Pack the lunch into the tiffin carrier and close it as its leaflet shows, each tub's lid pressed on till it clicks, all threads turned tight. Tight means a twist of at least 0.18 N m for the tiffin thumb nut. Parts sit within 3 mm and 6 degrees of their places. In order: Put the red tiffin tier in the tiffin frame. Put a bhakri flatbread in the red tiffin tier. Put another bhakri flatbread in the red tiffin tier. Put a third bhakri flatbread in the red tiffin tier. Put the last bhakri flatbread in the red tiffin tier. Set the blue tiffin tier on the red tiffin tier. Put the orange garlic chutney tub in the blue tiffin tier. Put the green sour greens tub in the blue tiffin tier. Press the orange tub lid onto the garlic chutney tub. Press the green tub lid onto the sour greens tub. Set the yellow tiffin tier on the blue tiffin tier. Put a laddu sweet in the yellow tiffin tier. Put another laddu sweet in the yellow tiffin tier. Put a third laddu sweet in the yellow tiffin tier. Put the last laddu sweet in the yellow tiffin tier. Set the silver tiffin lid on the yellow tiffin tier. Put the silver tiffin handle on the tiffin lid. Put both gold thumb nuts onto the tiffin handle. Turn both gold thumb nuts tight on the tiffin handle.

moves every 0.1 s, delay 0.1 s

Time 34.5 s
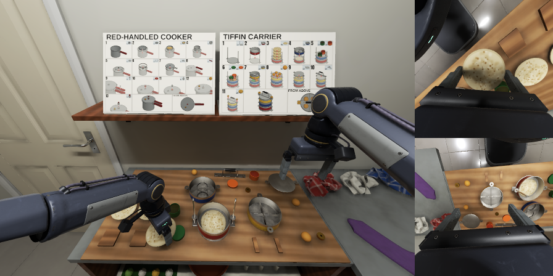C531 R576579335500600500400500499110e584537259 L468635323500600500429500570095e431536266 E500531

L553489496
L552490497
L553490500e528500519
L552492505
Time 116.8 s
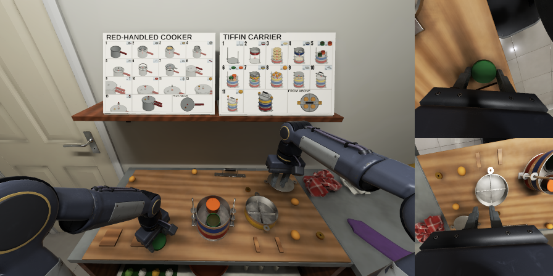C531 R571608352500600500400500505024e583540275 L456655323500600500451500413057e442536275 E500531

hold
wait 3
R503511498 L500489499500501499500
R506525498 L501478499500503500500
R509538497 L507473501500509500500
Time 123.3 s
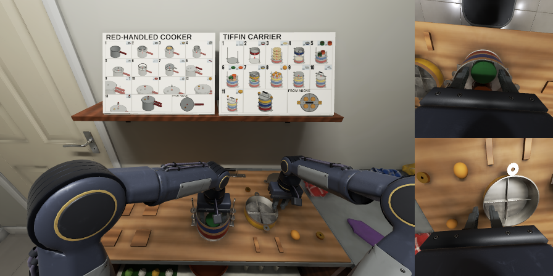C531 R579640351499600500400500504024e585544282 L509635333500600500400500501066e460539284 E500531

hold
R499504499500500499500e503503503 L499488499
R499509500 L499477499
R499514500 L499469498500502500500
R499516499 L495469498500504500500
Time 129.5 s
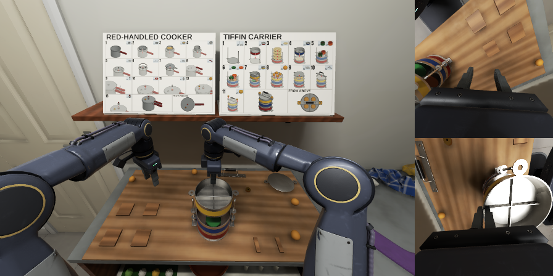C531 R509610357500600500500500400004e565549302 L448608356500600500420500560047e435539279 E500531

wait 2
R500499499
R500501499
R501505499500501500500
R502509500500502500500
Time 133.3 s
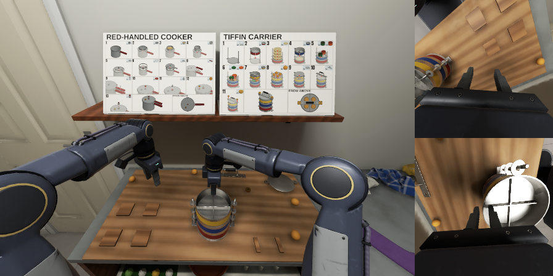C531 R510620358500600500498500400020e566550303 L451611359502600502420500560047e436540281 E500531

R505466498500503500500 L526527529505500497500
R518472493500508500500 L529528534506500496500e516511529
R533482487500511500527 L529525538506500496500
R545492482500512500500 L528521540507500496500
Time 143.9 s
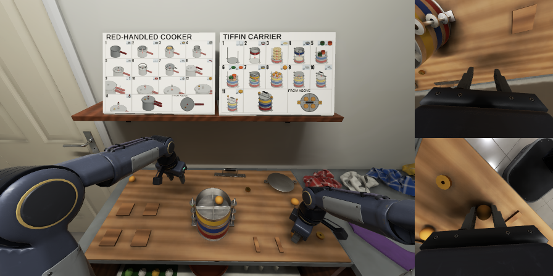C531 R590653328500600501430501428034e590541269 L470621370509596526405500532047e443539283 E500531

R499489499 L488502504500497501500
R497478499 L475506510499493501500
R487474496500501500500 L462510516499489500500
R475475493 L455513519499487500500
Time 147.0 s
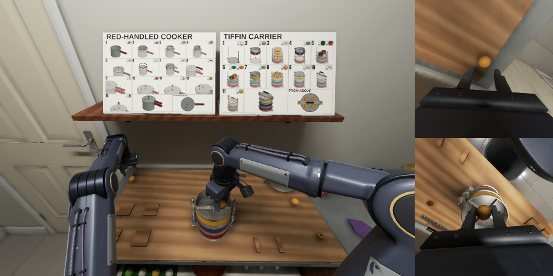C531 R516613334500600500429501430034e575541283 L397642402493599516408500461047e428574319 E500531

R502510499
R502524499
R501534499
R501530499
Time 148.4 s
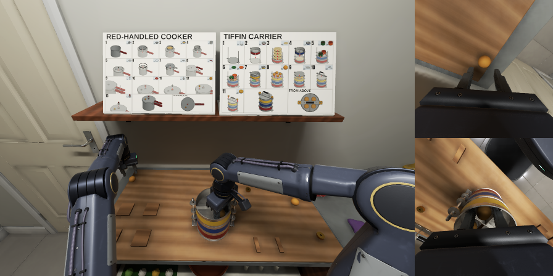C531 R517627334501600500429501430038e574542287 L397642402493599516408500461047e428574319 E500531

hold
R500488499 L501503498
R500475499 L501509497
R500463499 L501516497
R503459499499498500500 L501520498
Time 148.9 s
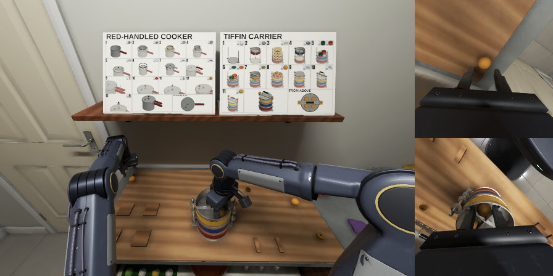C531 R516620334500600500429501430038e575541284 L397645401493599516408500461047e428574319 E500531

R513466502500492500500 L501519499
R524479506500487500509 L500513499501500500485
R538493510500485500500
R548502513500485500500 L501501498
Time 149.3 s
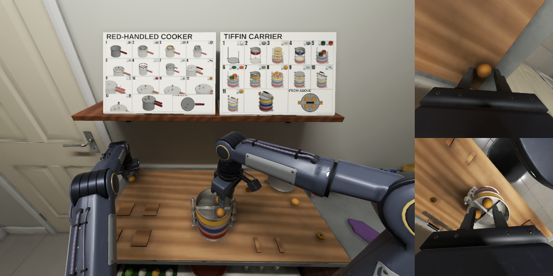C531 R523608336500600500439500421038e579540280 L397652401493598516408500461047e428576320 E500531

R553510515500485500500 L501499499
R552516515500485500500
R549521515500486500500
R547523515500486500500
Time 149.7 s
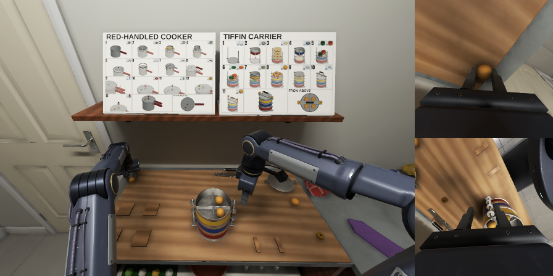C531 R544614343500600500457500410047e584541276 L397653401493598516408500461033e428576320 E500531

R537520512500488499500
R526514508501491499500
R514507504
hold
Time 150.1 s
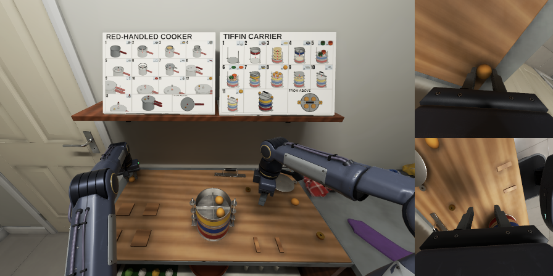C531 R558621348500600500471500404047e587542277 L397653401493598516408500461033e428576320 E500531

R500500499500500500500
hold
R502500499500499500500 L500497499
R511503502500496500500 L500489499
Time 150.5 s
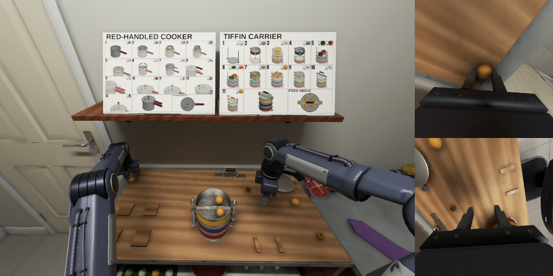C531 R559622348500600500472500404047e587543277 L397652401493598516408500461033e428575320 E500531

R521508506500493500500 L502481498
R533514511500490500500e512509509 L509479495500498500500
R542517514500487500500 L518481490500496500500
R548520515500485500500 L530482484499495500500
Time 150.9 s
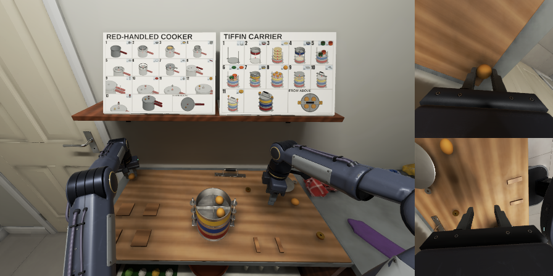C531 R572627353500600500486500401047e591546280 L401645399493598516409500458033e430570317 E500531

R548520515500485500500 L539482479500496500500
R548520516501484500500 L545483477500496500500
R548520516501484500500 L546483476500496500500
R547520515500485500500 L547484476499496500500
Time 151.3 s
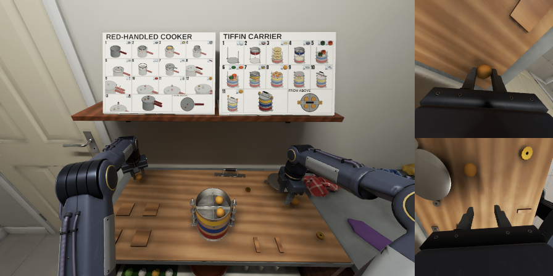C531 R591636360500600500509500400047e598552285 L418638391492598516412500453033e439556308 E500531

R543519513500486500500 L545484475499496500500
R533515510501489499500 L545484476500496500500e523479479
R522511507501491499500 L545483476500495500500
R509505503 L545483476500495500500
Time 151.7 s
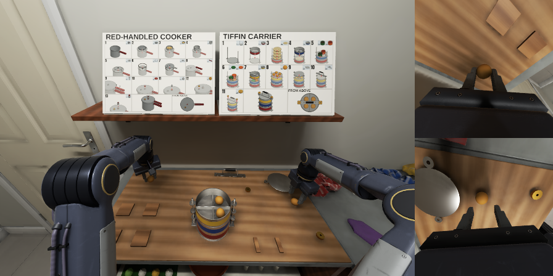C531 R606643365500600500526500403047e603559290 L437631381490598515415500447033e448547298 E500531

L545482476499496500500
L544482476499496500500
L545482476500495499500
L545483476500495499500
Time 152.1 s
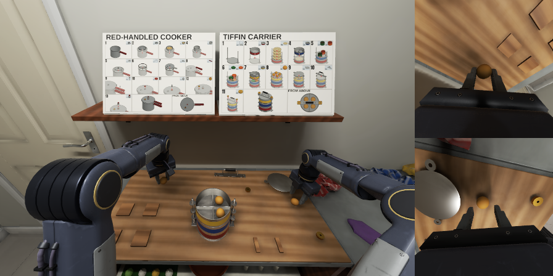C531 R606643365500600500527500404047e603559291 L457624371489598514419500441033e455541289 E500531

L544483476500496500500
L544484476500496500500
L546485476500496500500
L546486476499496500500
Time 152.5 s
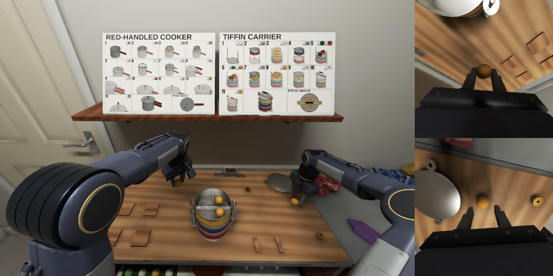C531 R606643365500600500527500404047e603559291 L476618362488598514423500436033e461538281 E500531

L545488476499496500500
L545490476500496499500
L543492477500496499500
L533495482500497500500
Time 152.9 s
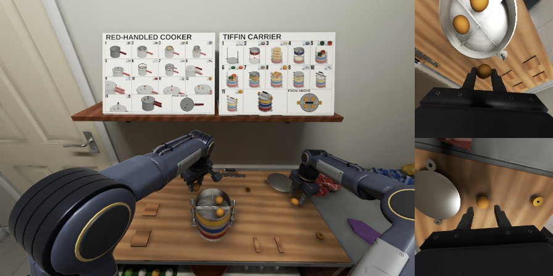C531 R606643365500600500527500404047e603559291 L495613353488598513427500432033e468537277 E500531

L524498487500497500500
L512499492
L503499497
R499499499
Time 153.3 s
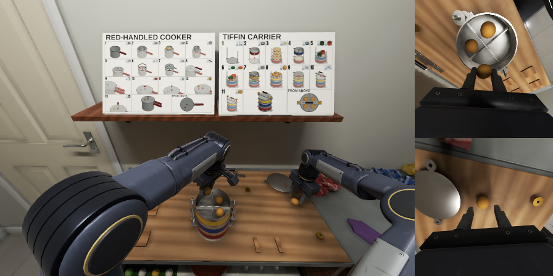C531 R606643365500600500527500404047e603559291 L502613349487598512429500430033e471537276 E500531

hold
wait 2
L498500499
R498498499 L497500499
hold
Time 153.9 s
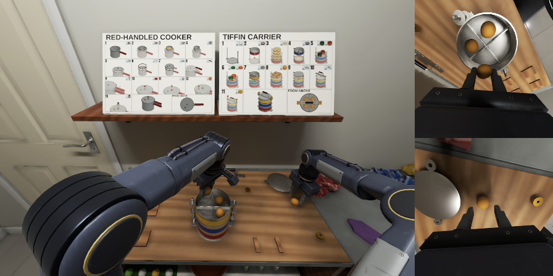C531 R606644365500600500527500404047e603559291 L502613349487598512429500430033e470537276 E500531

hold
hold
L499504499
L499510498
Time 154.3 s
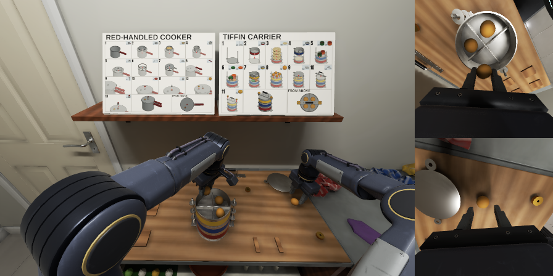C531 R606643365500600500527500404047e603559291 L501614349487598512429500430033e470537276 E500531

L499524498
L499534499
L499530499
L499518499
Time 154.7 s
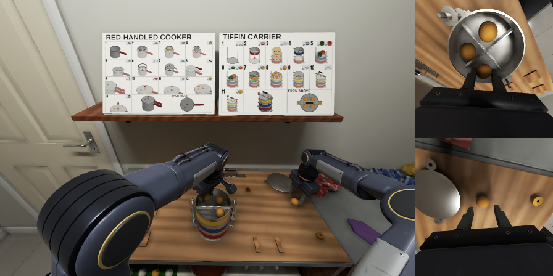C531 R606643365500600500527500404047e603559291 L501625349487598512429499430033e473539278 E500531

R499499499 L499507498
hold
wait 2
L499499499500500499505
hold
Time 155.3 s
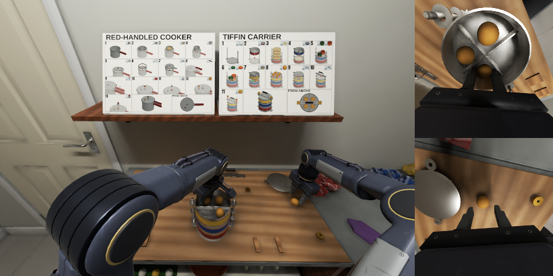C531 R606643365500600500527500404047e603559291 L501627349487598512429500430033e473539278 E500531

L499499499500500500500
hold
R499499499
hold
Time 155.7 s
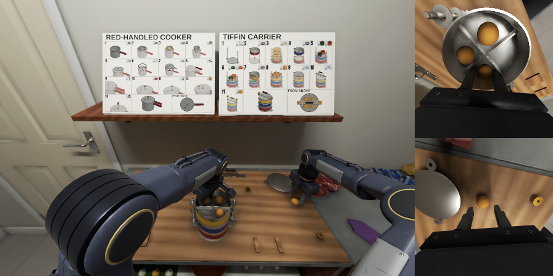C531 R606643365500600500527500404047e603559291 L501627349488598512429500430038e473539278 E500531

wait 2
R500503500500499500500 L499488499
R501508502 L499476499
R501515501 L500464500
R500518500 L499460500500501500500
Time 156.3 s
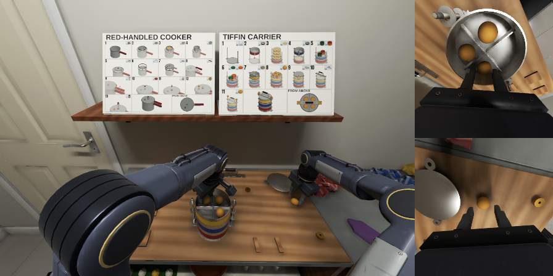C531 R606646366500600500528500404047e603561292 L501621349488598512429500430038e471538277 E500531

R499517499 L495468500499507499500
R499512499500500500484 L490481500499513498500
R499506499 L482490501498517498500
R499502499 L476494502498518499500
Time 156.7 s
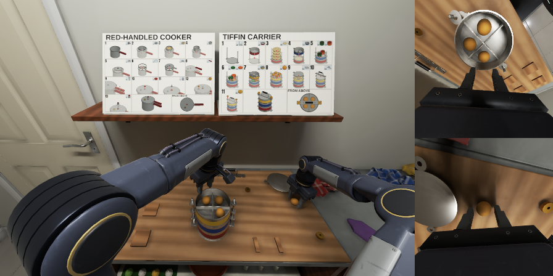C531 R606653366500600499528500404046e604563294 L499609349491599513420500440038e464536275 E500531

L471497503498518499500
L470499503498518499500
L468499503498518499500
L470499503498517499500
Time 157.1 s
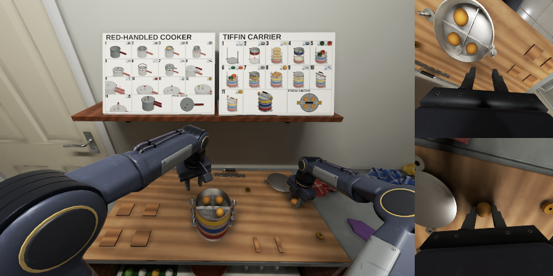C531 R607653366500600500528500404034e604563294 L487608351496599511407500463038e455535275 E500531

L475500502498515500500
L482500502498511500500
L490499501
L496499500
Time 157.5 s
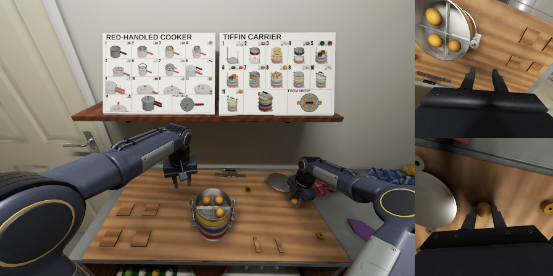C531 R607653366500600500528500404034e604563294 L478608352498600509402500481038e450535275 E500531

hold
hold
R499489499 L497500499500504500500
R498479498500499500500 L493500499500508500500
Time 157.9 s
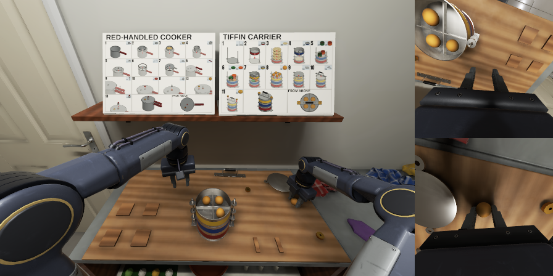C531 R606652366500600499528499404034e604562293 L477608352498600509401500483038e450535275 E500531

R489475494501497500500 L488499500499513500500
R478477488500495500500 L485499501499516500500
R466479482500494500500 L482499502499518500500
R457480478500494500500 L481499501499519500500
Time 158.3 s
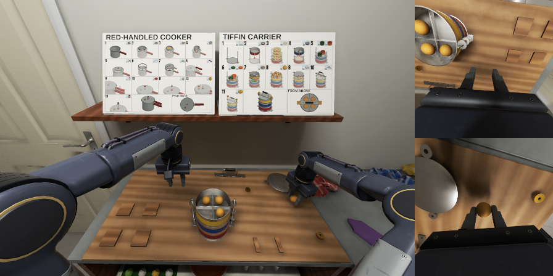C531 R598642361500600500534500406034e601556288 L472608353500600507400500505038e446536275 E500531

R452481475500494500500 L481499501498519500500
R450482475500494500500 L481499502498519500500
R450483475500494500500 L482499502499520500500
R450482475500494500500 L482499501499520500500
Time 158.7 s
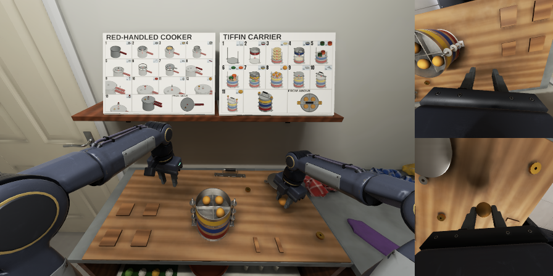C531 R578635351500600500542500409034e595547280 L465608354502600505406500533038e443536276 E500531

R451481475499494500500 L482499501499519501500
R452480476499494500500 L483499502499519501500
R451479476500494501500 L483499502499520501500e498502503
R452478476500494501500 L482499501499519501500
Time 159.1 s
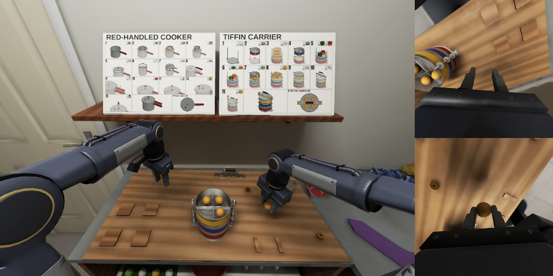C531 R558627341500600500550500413034e589542274 L457608355502600502419500559038e441537278 E500531

R453478476500494500500 L483499501499519501500
R452478478499493500500 L483499502499519501500
R451479481499493500500e495500509 L485499501499518501500
R448481485500493501500 L488499501500517501500
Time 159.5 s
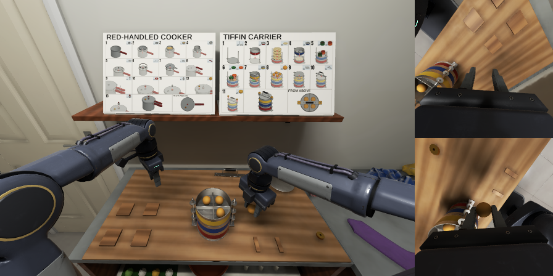C531 R538618332501600500558499418034e586541273 L450608356501600500438500578038e439538279 E500531

R447485492500494501500 L492499500500513501500
R445489498500494500500 L496499500500508501500
R445494504500493500500
R448498508500493500500 L500500499500501500500
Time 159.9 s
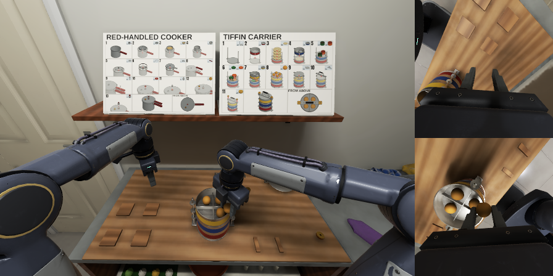C531 R515613331501600500565500424034e579543287 L448608356500600500449500586038e438538279 E500531

R459500509500494501500
R470500507500495501500
R484500504
hold
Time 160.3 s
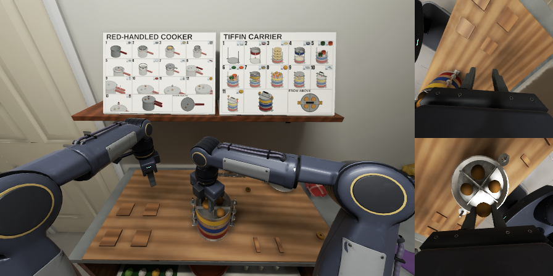C531 R502613334500600500570499429034e570547297 L448608356500600500449500586038e438538279 E500531

hold
hold
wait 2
R502500500 L501499499
hold
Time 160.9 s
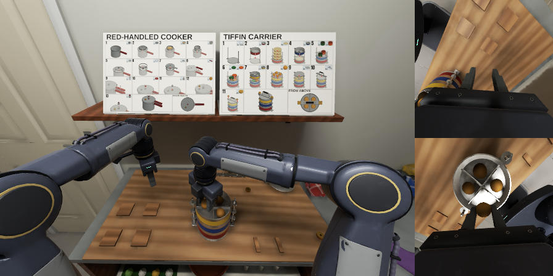C531 R502613334500600500570500429034e571547297 L448608356500600500449500586038e438538279 E500531

hold
hold
R500503499
R501510500500499500500
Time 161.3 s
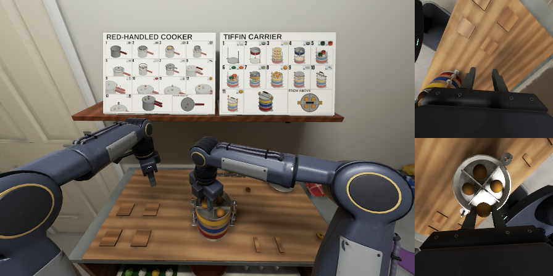C531 R502614334500600500570500429034e571547297 L448608356500600500449500586038e438538279 E500531

R501523500
R501533499
R500528499
R500517499
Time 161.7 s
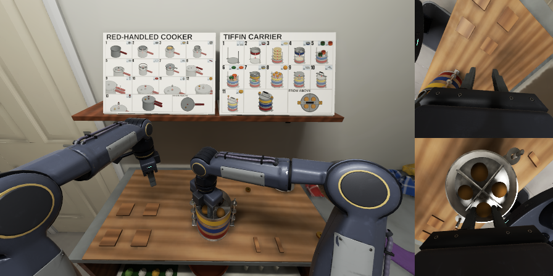C531 R502625334500600499571500429034e570549300 L448608356500600500449500586038e438538279 E500531

R500507499
R501502499
hold
hold
R500499499500500500504
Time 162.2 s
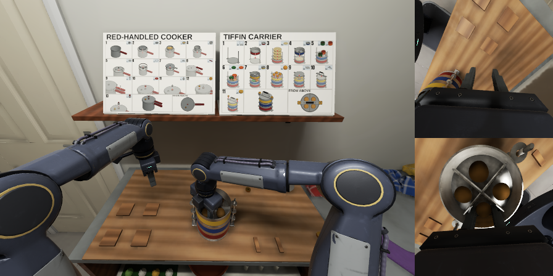C531 R502627334500600500571500429034e570549301 L448608356500600500449500586038e438538279 E500531

hold
hold
hold
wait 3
R501488499
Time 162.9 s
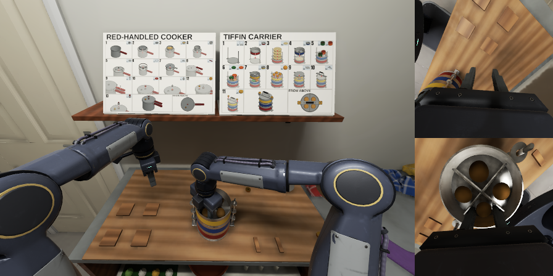C531 R502627334500600500571500429038e570549301 L448608356500600500449500586038e438538279 E500531

R501476499
R500465499
R500460499
R500464499
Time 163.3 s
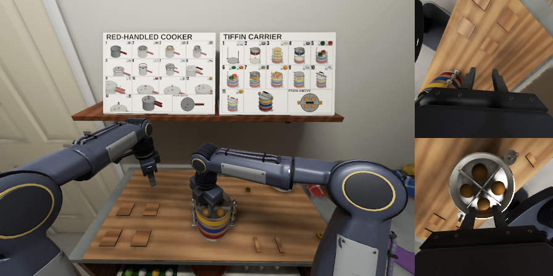C531 R502614334500600500571500429038e571547297 L448608356500600500449500586038e438538279 E500531

R500476499
R500488499
R500495499
hold
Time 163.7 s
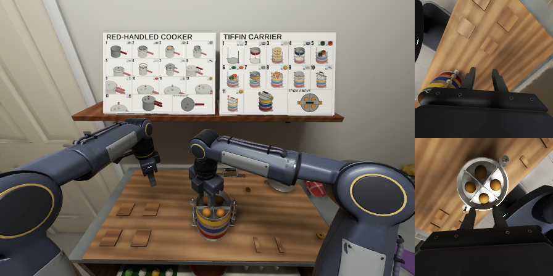C531 R502608334500600500571500429038e570546296 L448608356500600500449500586038e438538279 E500531

hold
B500498500
B499491500
B499478500
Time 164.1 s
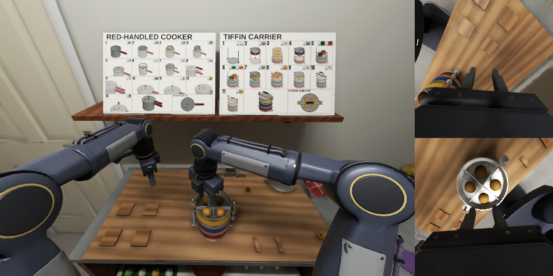C531 R502608334500600499571499429038e571546296 L449608356500600500449500586038e439538279 E500531

B500463500
B500450500
B499443500
B499441500
